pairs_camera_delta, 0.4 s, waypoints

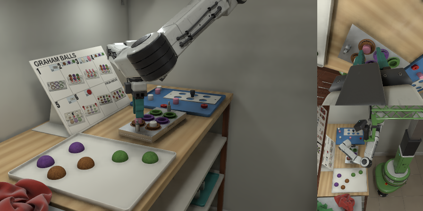R -74 25 1107, 1 95 32, -26 -31 92, 37. Base. Camera 448, -1 -95 -32

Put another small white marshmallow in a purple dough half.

position x=+16 y=-77 z=+141 grip=+6 | base forward=+0 left=+0 turn_left=+0.0
